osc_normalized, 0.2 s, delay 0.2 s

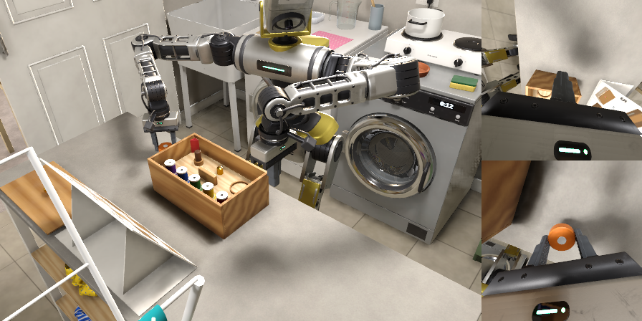R 327 -297 50, 0 0 -100, 55 -84 0, 49. L 473 197 202, 0 0 -100, 98 -20 0, 0. Base. Camera 1171 576 852, -67 -45 -59, -53 85 -5

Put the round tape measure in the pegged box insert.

[-0.001, 0.003, 0.233, 0.000, 0.000, 0.000, 0.22, 0.000, 0.000, 0.000, 0.000, 0.000, 0.000, 1.00, 0.000, 0.000, 0.000]
